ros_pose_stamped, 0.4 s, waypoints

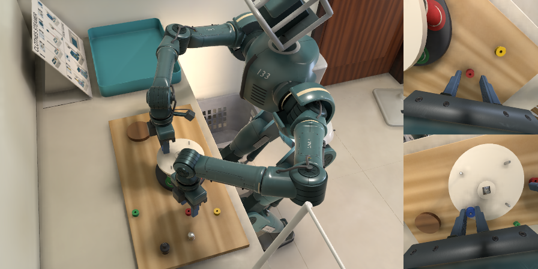R 466 113 113, 0 1 -100, -2 100 1, 19. L 446 314 55, 0 0 -100, -35 94 0, 43. Base. Camera 602 914 1045, -21 -64 -74, -95 31 0
right_pose: {position: {x: 0.4660, y: 0.1130, z: 0.1133}, orientation: {x: -0.008, y: 1.000, z: 0.004, w: 0.000}}
right_gripper: {position: 0.0193}
left_pose: {position: {x: 0.4465, y: 0.3138, z: 0.0550}, orientation: {x: -0.176, y: 0.984, z: 0.000, w: 0.002}}
left_gripper: {position: 0.0428}
base: {forward: 0.0000, left: 0.0000, turn_left: 0.000}

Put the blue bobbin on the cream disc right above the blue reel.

right_pose: {position: {x: 0.4660, y: 0.1130, z: 0.1113}, orientation: {x: -0.008, y: 1.000, z: 0.004, w: 0.001}}
right_gripper: {position: 0.0313}
left_pose: {position: {x: 0.4456, y: 0.3146, z: 0.0559}, orientation: {x: -0.171, y: 0.985, z: -0.001, w: 0.001}}
left_gripper: {position: 0.0328}
base: {forward: -0.0003, left: 0.0000, turn_left: 0.000}
